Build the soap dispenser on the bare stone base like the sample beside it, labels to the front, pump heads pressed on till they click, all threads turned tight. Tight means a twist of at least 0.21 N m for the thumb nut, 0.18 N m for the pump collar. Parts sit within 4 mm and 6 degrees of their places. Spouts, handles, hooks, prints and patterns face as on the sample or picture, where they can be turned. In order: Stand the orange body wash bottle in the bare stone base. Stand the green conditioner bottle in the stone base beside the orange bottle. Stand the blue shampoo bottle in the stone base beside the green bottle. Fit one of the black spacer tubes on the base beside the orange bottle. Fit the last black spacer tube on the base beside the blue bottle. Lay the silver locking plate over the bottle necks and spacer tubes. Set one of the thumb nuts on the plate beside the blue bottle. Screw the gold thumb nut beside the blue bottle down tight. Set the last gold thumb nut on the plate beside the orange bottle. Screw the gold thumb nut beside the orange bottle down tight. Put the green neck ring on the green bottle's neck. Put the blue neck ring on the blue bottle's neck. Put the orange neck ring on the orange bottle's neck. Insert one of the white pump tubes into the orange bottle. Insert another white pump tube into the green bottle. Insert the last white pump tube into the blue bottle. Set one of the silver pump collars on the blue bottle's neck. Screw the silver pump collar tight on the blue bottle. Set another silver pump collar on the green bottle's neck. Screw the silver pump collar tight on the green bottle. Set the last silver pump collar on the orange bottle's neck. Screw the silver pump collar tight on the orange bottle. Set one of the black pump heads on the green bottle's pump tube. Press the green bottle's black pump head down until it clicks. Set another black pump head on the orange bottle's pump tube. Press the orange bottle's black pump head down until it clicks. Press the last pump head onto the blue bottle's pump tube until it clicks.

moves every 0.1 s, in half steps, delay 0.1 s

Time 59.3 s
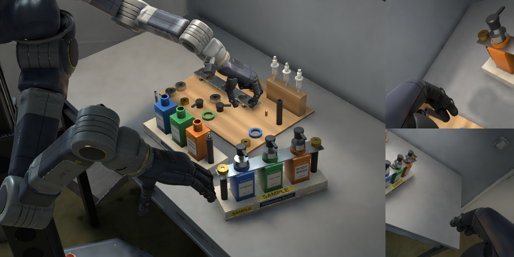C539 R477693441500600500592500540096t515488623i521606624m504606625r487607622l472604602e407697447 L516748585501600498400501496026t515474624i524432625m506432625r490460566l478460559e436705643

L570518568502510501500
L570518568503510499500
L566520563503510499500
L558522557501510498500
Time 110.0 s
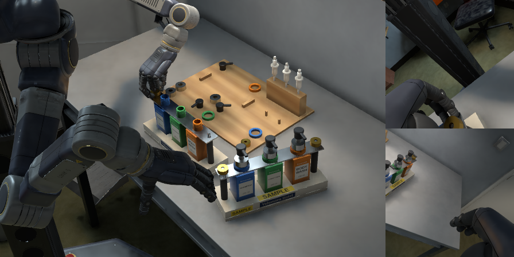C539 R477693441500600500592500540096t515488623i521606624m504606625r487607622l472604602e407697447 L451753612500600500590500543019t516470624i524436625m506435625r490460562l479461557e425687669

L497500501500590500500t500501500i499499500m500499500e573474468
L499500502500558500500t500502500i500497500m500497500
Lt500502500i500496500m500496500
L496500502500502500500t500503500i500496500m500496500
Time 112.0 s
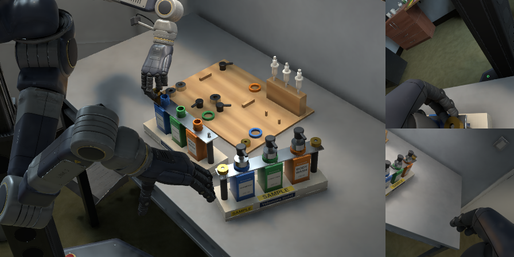C539 R477693441500600500592500540096t515488623i521606624m504606625r487607622l472604602e407697447 L451753612500600500546500589021t516471624i524435625m506435625r490460565l479461559e402694673

L497500501500596500500r500500497l501499497
L497498501500594500500t500492498m500505498l500500498e593472472
L496500502500594500500t500497499i500502499m500502499r500500501l500500501
L496500502500590500500t500501500i500499500m500499500e574472466
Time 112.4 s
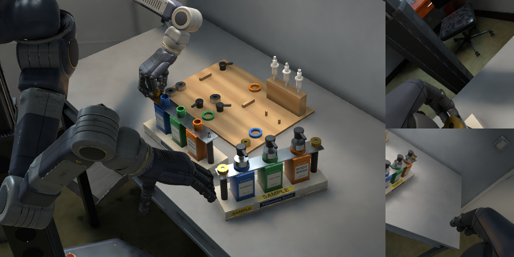C539 R477693441500600500592500540096t515488623i521606624m504606625r487607622l472604602e406697447 L451753612500600500596500527021t516471624i523435625m506435625r491460561l479460555e429686667

L497498501500556500500t500501500i500497500m500498500
L497500501500514500500t500502500i500496500m500496500
L496500502500466500500t500502500i500496500
L498500503500428500500t500502500i500498500
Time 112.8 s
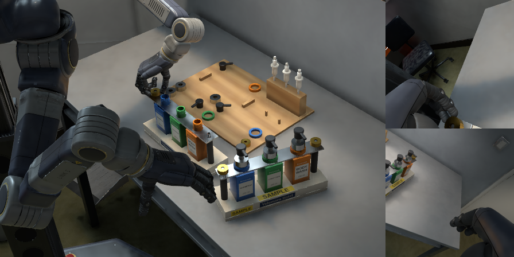C539 R477693441500600500592500540096t515488623i521606624m504606625r487607622l472604602e406697447 L451753611500600500600500494025t516473624i523433625m506433625r491460563l479461557e434684664

L498500503500410500500m500499500e426524534
L497500501501404498500m500499500r500500501l500500501
L497498501501404498500t499501500i500499500m500499500r500500502e406524527
L498498499498406499500t499498500i500502500m500503500r500500503l500500503
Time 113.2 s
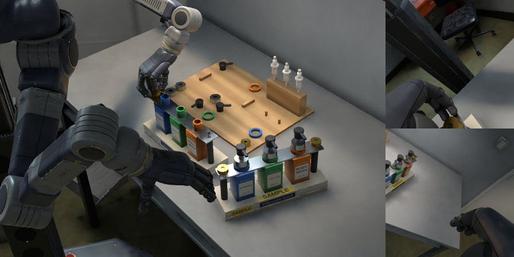C539 R477693441500600500592500540096t515488623i521606624m504606625r487607622l472604602e407698447 L451754612500600501584500554029t516475624i524430625m506431625r491460563l479461557e419689671

L497500501498406499500t499496500i500503500m500504500
L497500501500410500500i500504500m500504500l500500501e395522500
L497498501500444500500t500497500i500504500m500504500
L499498502500486500500t500502500i500504500m501500500
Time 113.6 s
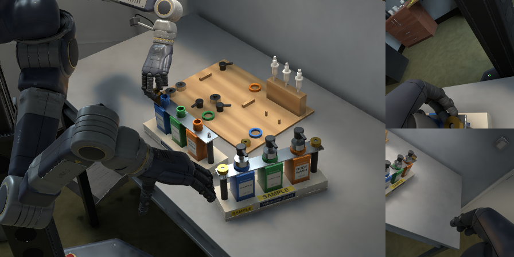C539 R477693441500600500592500540096t515488623i521606624m504606625r487607622l472604602e407697447 L451753612500600500529500596024t515473624i524433625m506433625r491460566l479461560e396695673

L500500500500534500500t500495499i500501500m500502499
L499500502500574500500t501488497i499503499m500506498r500500498l500500498
L499500502500592500500t501487497i499504499r500500497l501500497
L500500500500594500500t500489497i499504498e607470489
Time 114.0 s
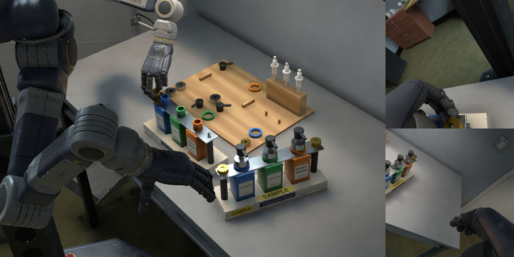C539 R477693441500600500592500540096t515488623i521606624m504606625r487607622l472604602e407697447 L451753612500600500547500588021t515471624i524435625m506434625r491460566l479461559e403693673

L497500501500594500500i499506498m500507497r500500497l501499497
L497500501500594500500t499492498i500505499m500505498l500500498
L497500501500594500500t500497499i500502500m500502499r499500500l500501500e586472467
L497500501500590500500t500501500i500499500m500499500r500500502l500500502
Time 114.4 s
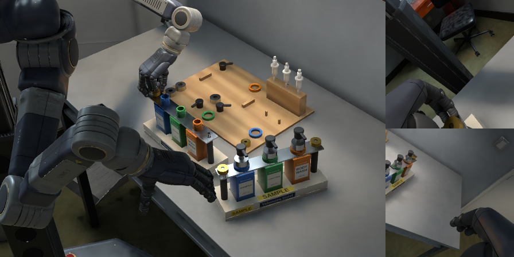C539 R477693441500600500592500540096t515488623i521606624m504606625r487607622l472604602e407697447 L451753612500600500594500535020t516471624i523435625m506435625r491460562l479460555e424688669

L496500502500558500500t500501500i500497500m500497500l500500502
L496500502500514500500t500502500i500496500m500496500l500500501
L496500502500466500500t500502500
L497500501500428500500t500502500e447518527
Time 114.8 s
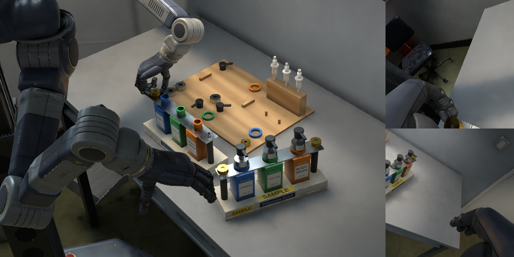C539 R477693441500600500592500540096t515488623i521606624m504606625r487607622l472604602e406697447 L451753612500600500600500497027t516473624i524432625m506431625r491460564l479461557e432685665

L499498502500410500500
L499498502500404500500m500499500e412526532
L497500501498404499500t499501500i500499500r500500501l500500501
L497500501498406499500t499498500i500502500m500503500r499500502l500500502e397526519
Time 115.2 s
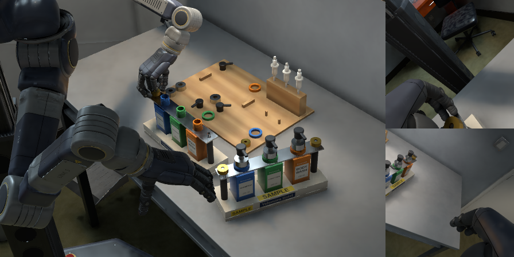C539 R477693441500600500592500540096t515488623i521606624m504606625r487607622l472604602e406697447 L451753612500600500585500553029t516475624i524431625m506430625r491460564l479461557e419689671

L497498501500406500500t499496500i500504500m500504500
L497498501500410500500m500504500
L497500501500442500500t500497500i500504500m500504500
L499500502500480500500t500502500i500499500m500504500
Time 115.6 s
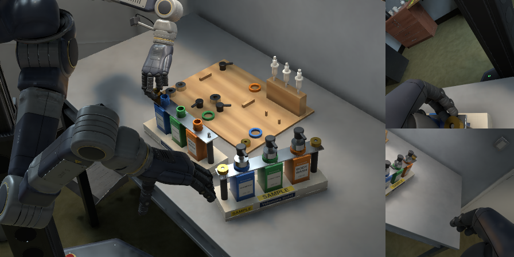C539 R477693441500600500592500540096t515488623i521606624m504606625r487607622l472604602e407697447 L451753612500600500529500596024t515472624i524433625m506433625r490460565l478461559e396695673

L500500500t501495499i500501500m500502499
Lt501487497i499505499m500505498r500499498l501500498
Lr500500497
Lm500505498l501500497
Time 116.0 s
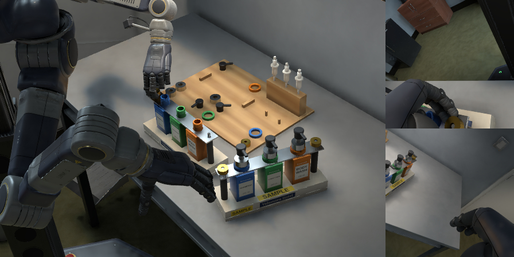C539 R478693441500600500592500540096t515488623i521606624m504606625r487607622l472604602e407697447 L451753612500600500520500598022t516471624i524434625m506434625r490460564l479461558e393696672

L497500501500518500500t500487497i499507498m500507498r500500497e524490507
L497500501500556500500r500500497l501500498
L497500501500586500500t500487496r500500497l500500498
L497500501500594500500t501486496m499508497r500499497l500500498e608472492
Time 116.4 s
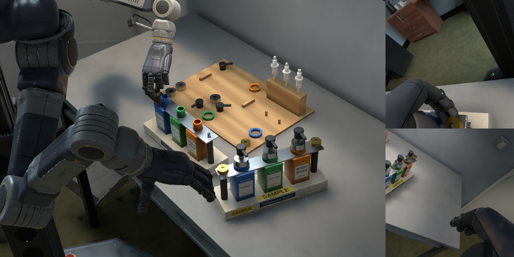C539 R477693441500600500592500540096t515488623i521606624m504606625r487607622l472604602e407697447 L451753612500600500547500588021t515471624i523435625m507435625r490460561l479461555e406693673

L497500501500594500500i499507498l500500498
L497500501500594500500r500499498l500499498
L497500501500594500500t500492498i500504499m500504499r500500499l500500499e591470471
L496500502500594500500t500499500i500501500m501500500r500501501l500500501
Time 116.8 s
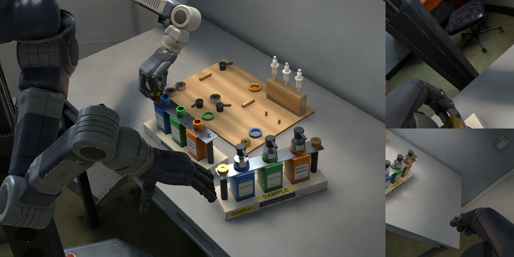C539 R478693441500600500592500540096t515488623i521606624m504606625r487607622l472604602e407697447 L451753612500600500590500544021t515471624i523435625m506435625r490459558l479460553e422688670

L496500502500576500500t500501500i500498500m501498500
L497500501500536500500t500502500i500497500m500497500r500500501
L497500501498490499500t500503500i500496500m500496500
L496500502498446499500e461512521
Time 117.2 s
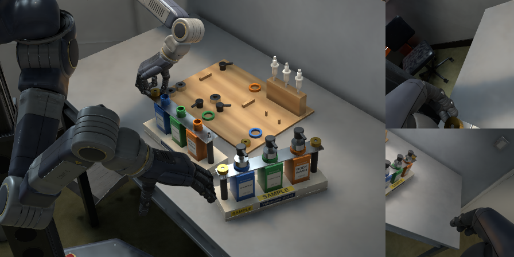C539 R478693441500600500592500540096t515488623i521606624m504606625r487607622l472604602e406698447 L451753611500600500600500493025t515473625i524433625m506433625r490460559l478460554e435684664

L498500503500416500500t500503500m500498500r500500501l500500501
L498500503500406500500i500499500m500499500r500500503l500500502
L497498501500404500500r500500504e410526528
L498498499500406500500l500500502
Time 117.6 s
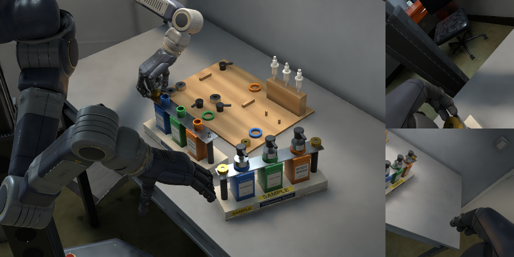C539 R477693441500600500592500540096t515488623i521606624m504606625r487607622l472604602e407698447 L451754612500600500589500545031t515476625i524430625m506430625r490460561l478460555e421689670

L499500502500406500500t500494500i500504500m500505500r500500504l501501504
L497500501501406498500e390526504
L497498501501424498500i500504500m500505500
L497498501498464499500t500495500i500504500m500500499
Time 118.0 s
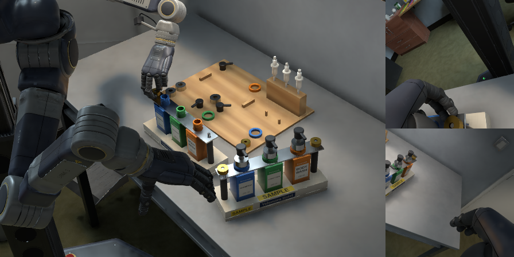C539 R477693441500600500592500540096t515488623i521606624m504606625r487607622l472604602e407697447 L451753612500600501529499596024t515472625i524433625m506433626r490460566l479461559e395695673

L499500502500510500500t500501500i500505500m500499500
L500502500500556500500t501497499i500501500m500502499
L500502500500584500500t501490497i499503499m500506499r500499498l500499499e601474502
L500500500500594500500t500488497i499504498r500500497l501500497
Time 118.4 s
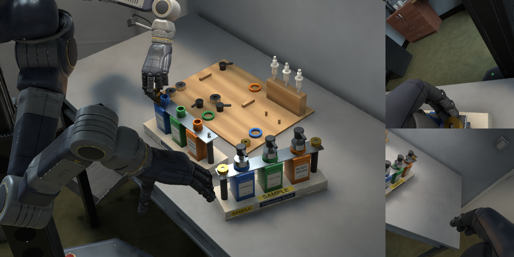C539 R477693441500600500592500540096t515488623i521606624m504606625r487607622l472604602e407697447 L451754612500600500547500588022t516472625i524435626m506434625r490460566l479461559e406693673

L499498502500596500500t499487496i499506498m500506498r500500497l501500497
L497498501500594500500t499486496i499507498m500507497r500500497l501500497e598470478
L497498501500594500500t500493498i500504499m500504499r500500499l500499500
L497498501500594500500t500499500i500501500m500501500r500500501l500500501
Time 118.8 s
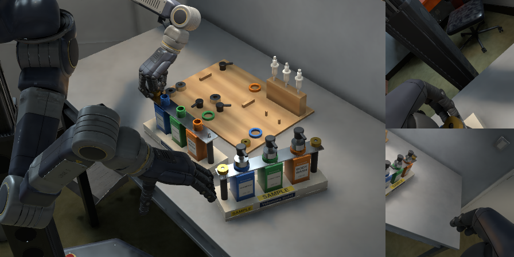C539 R478693442500600500592500540096t515488623i521606624m504606625r487607622l472604602e407698447 L451754612500600500590500544021t516470624i524435625m506434625r490460563l479461556e422688670

L497498501500576500500t500501500i500498500m500498500r500500502
L497500501500536500500t500503500i500497500m500497500l500500501
L497500501500490500500t499504500i500496500m500496500l500500501e498496503
L496500502500446500500e464508521
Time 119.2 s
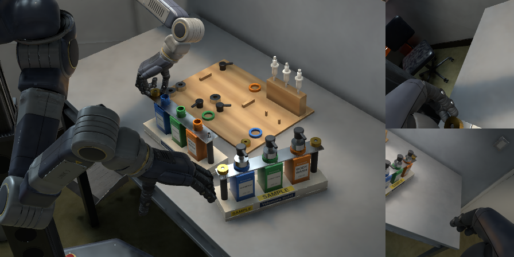C539 R477693441500600500592500540096t515488623i521606624m504606625r487607622l472604602e407698447 L451754611500600500600500493025t517473624i524433625m506432625r490460564l479461557e434684664

L496500502500416500500i500498500m500498500
L498500503500406500500t499502500i500499500r500500501l500500501
L499498502500404500500r500500502e410526528
L497498501500406500500l500500501
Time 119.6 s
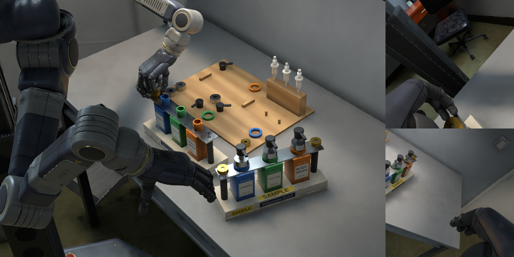C539 R477693441500600500592500540096t515488623i521606624m504606625r487607622l472604602e407697447 L451754612500600500585500553032t516476625i524430625m506429626r490460565l479461558e417690671

L497500501501406498500t499494500i500505500m500506500l500500501
L497500501501406498500t499494500e390526504
L497498501498424499500t500495500i500505500m500506500
L499498502498464499500t500495500i500505500m500501500
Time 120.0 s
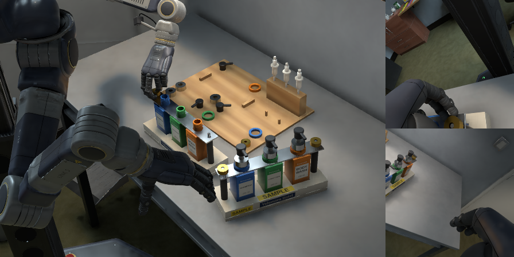C539 R477693441500600500592500540096t515488623i521606624m504606625r487607622l472604602e407697447 L451754612500600501536499593024t515473625i524433625m506433626r490460566l479461559e399694673

L499500502500510500500t501497499i500501500m500502499
L500502500502556501500t501490497i499504498m500506497r500500498l500500499
L500502500500584500500t501487496i499506498m500508497r500500497l501500497e603474503
L499500502500594500500
